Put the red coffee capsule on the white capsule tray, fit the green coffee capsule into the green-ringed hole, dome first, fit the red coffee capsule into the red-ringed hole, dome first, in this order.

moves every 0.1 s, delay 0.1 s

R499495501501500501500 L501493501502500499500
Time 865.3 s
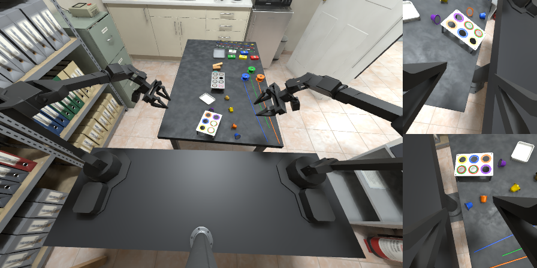C558 R563619358439579508515501599066 L458624372569571489506479402066

R492498503501500500500
R482503505501499499497
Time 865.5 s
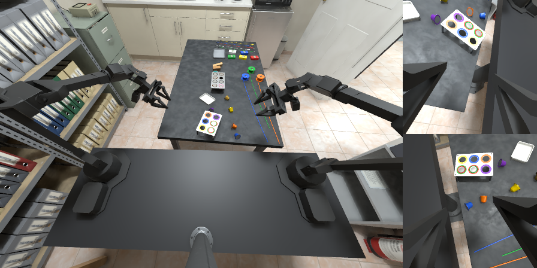C558 R563619358439579508515502599066 L458624372569571489506479402066

R467511506501498496500
R453519507501497493500
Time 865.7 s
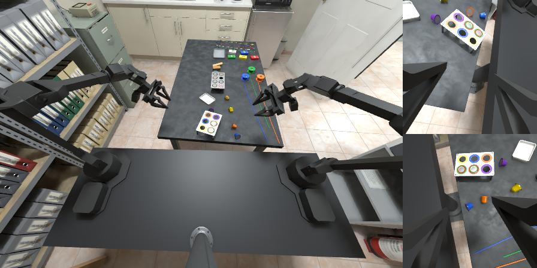C558 R561621358440580507515502599063 L458624372569571489506479402066

R444524506500496490500
R441527505500495489495
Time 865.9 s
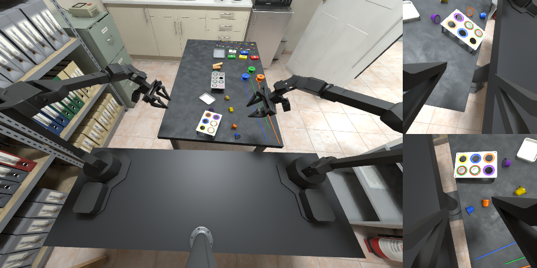C558 R551626359445584505513503599063 L458624372569571489506479402066

R441529505500495489500
R441531505500495489500
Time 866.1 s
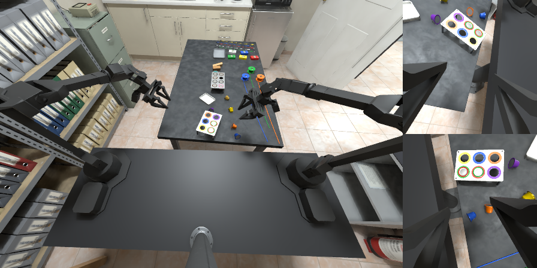C558 R544630358450587503511503599058 L458624372569571489506479402066

R441534505500495488500
R443536504499494488496
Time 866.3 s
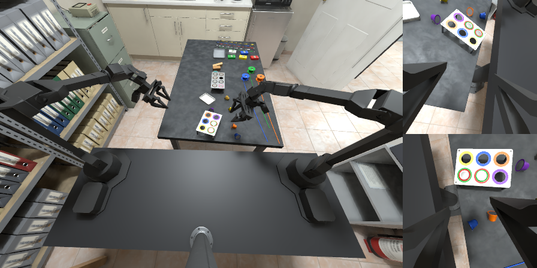C558 R536636359456590500509504599058 L458624372569571489506479402066

R447537504499494489500
R453537504499495490500
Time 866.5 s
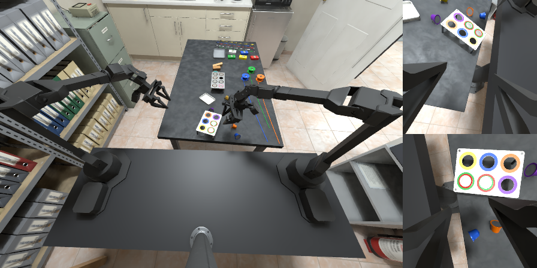C558 R525645359465593497506505600054 L458624372569571489506479402066

R461531505500496492500
R470523505
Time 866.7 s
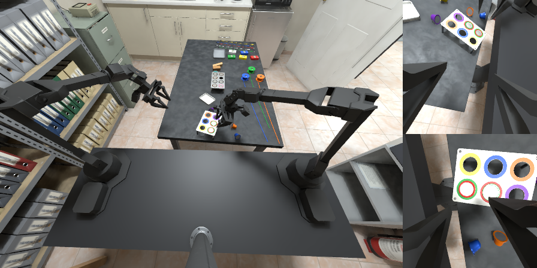C558 R520650359469595496505506600054 L458624372569571489506479402066

R479512505
hold
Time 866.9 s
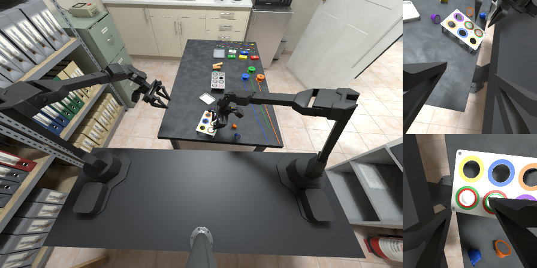C558 R516655359472596495503506600054 L458624372569571489506479402066

hold
hold
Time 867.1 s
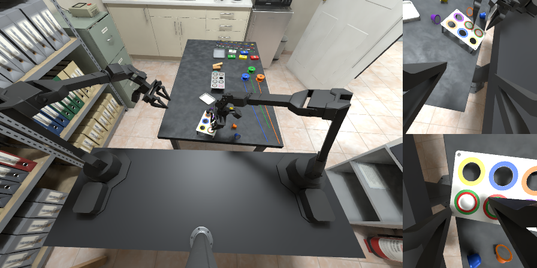C558 R515656359473596495503506600054 L458624372569571489506479402066

R495494502
R496500500502500501500
R497506497502499500500
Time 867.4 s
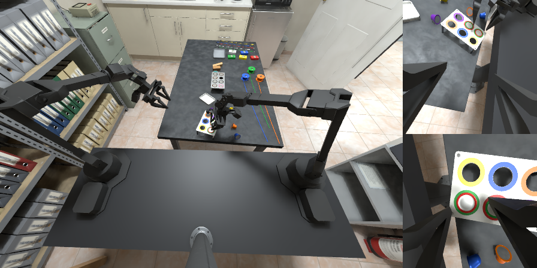C558 R515656360473596495503506600054 L458624372569571489506479402066

R497512496502498499500
R498516495502497498500
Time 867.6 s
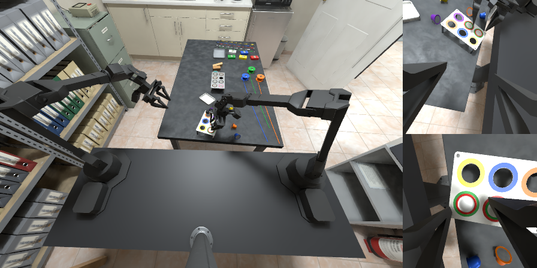C558 R514658359474596496502505600054 L458624372569571489506479402066

R499517495501498498500
R500516496500499499500
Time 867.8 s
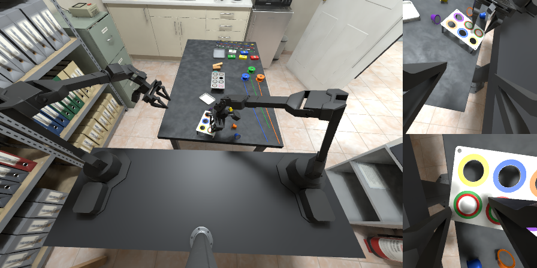C558 R514661358475597496501504600054 L458624372569571489506479402066

R500511497
hold
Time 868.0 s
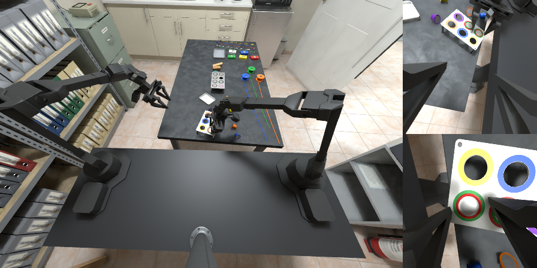C558 R514663358475597496501504600053 L458624372569571489506479402066

R500505498500499500493
hold
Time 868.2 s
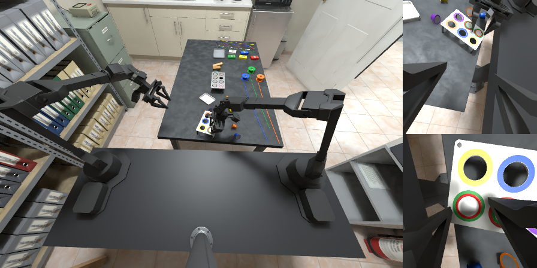C558 R514663358475597496501504600052 L458624372569571489506479402066

R500505495499499499493
hold
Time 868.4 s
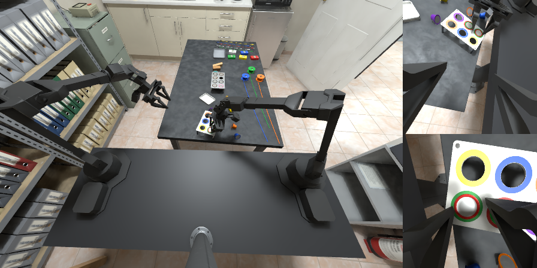C558 R514663359474597497501504600043 L458624372569571489506479402066

R500505496499500499493
hold
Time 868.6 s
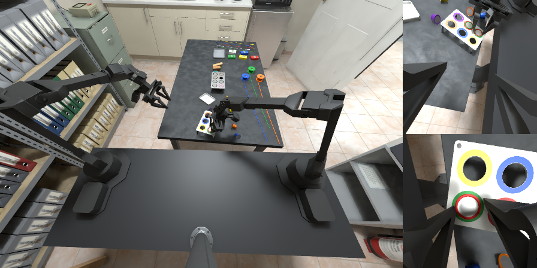C558 R514663358474597497500504600037 L458624372569571489506479402066

R501505497499500499494
hold
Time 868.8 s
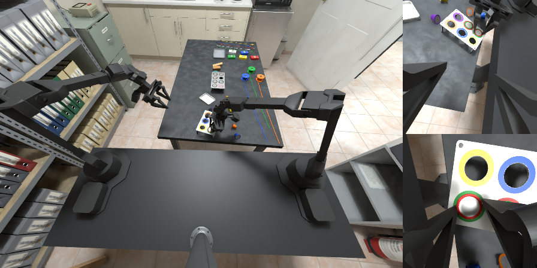C558 R514663358474597496500504600036 L458624372569571489506479402066

hold
hold
R502505498499500499493
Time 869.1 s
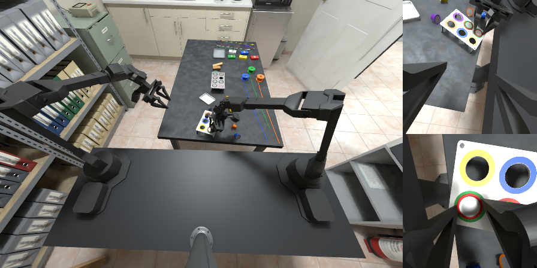C558 R514663358474597496500504600036 L458624372569571489506479402066

hold
hold
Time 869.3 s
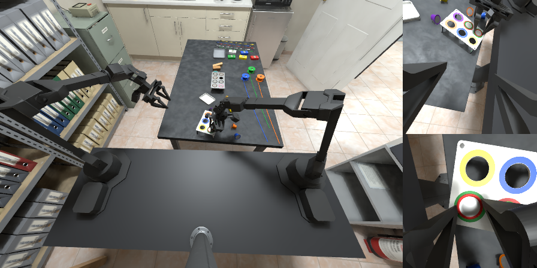C558 R514663358474597496500504600036 L458624372569571489506479402066

R500496498500501500504
R498488498502501502500
R496480499502501503500
R495472500
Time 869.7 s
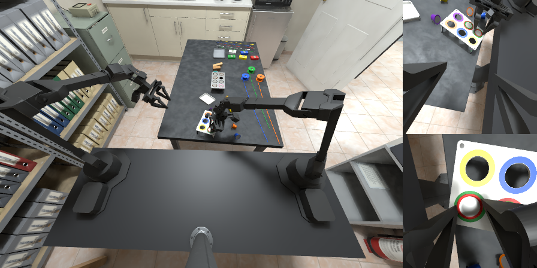C558 R514663358475597496501504600036 L458624372569571489506479402066

R495463501
R496455504
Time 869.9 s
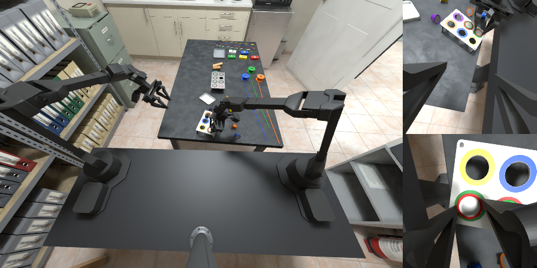C558 R514662358475597496501504600036 L458624372569571489506479402066

R496450512504502505500
R497450523504504505500
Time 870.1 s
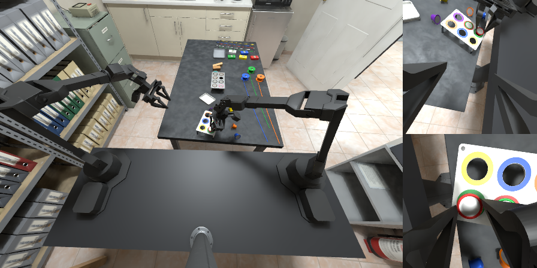C558 R514659357475597496501505600036 L458624372569571489506479402066

R499457540503509505500
R502466554502512505500
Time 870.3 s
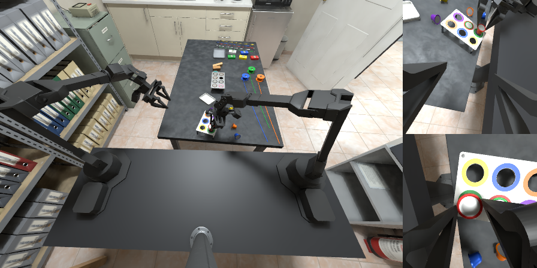C558 R514654359474597497502504600036 L458624372569571489506479402066

R504475564502515505500
R505486567501516505500
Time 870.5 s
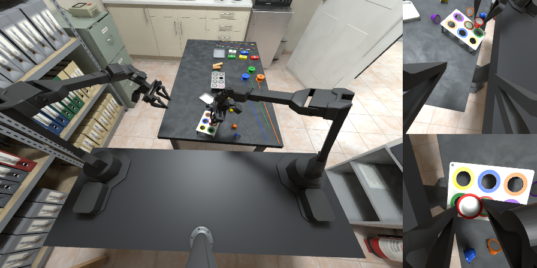C558 R514649366472596499508503600036 L458624372569571489506479402066

R503489567502516506500
R500491565502516506500
